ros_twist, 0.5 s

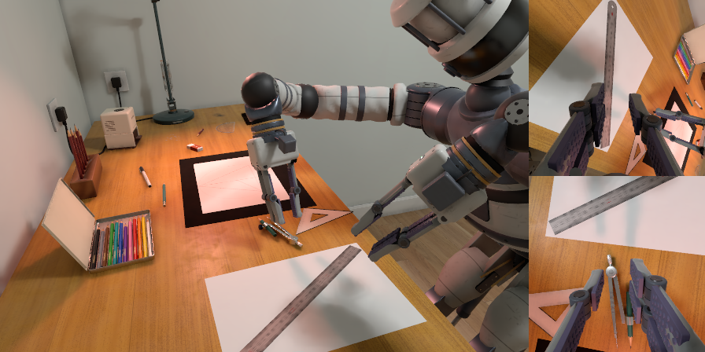R 463 -40 821, -8 37 -93, 99 17 -1, 29. L 396 167 884, 61 -30 -73, 49 -58 65, 28. Camera 633 573 1201, -19 -88 -43, -97 24 -6

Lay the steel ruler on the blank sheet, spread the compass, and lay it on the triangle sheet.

right_twist: {linear: {x: -0.024, y: 0.004, z: -0.020}, angular: {x: -0.13, y: -0.21, z: 0.21}}
right_gripper: {position: 0.029}
left_twist: {linear: {x: 0.001, y: 0.001, z: 0.000}, angular: {x: 0.00, y: 0.00, z: 0.00}}
left_gripper: {position: 0.028}
